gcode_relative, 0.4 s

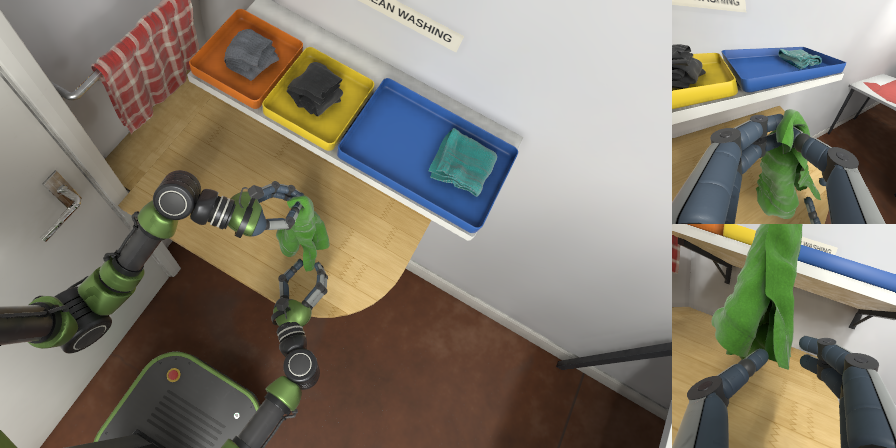R 544 -141 192, 98 20 3, 17 -90 41, 34, tips 0 -26 145, 12 25 147, -12 25 147. L 598 -66 386, 78 -52 -34, -56 -83 0, 0, tips 0 4 143, 12 -7 145, -12 -7 145. Base. Camera 246 -245 1284, 37 9 -93, 50 -86 11

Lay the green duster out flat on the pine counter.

T1 G91 G1 X0.0 Y0.0 Z0.0 A0.0 B0.0 C0.0 S24.4
T1 M100 (thumb) 0.0 6.3 -1.2
T1 M100 (index) 0.0 -5.3 -1.2
T1 M100 (middle) 0.0 -6.3 -1.2
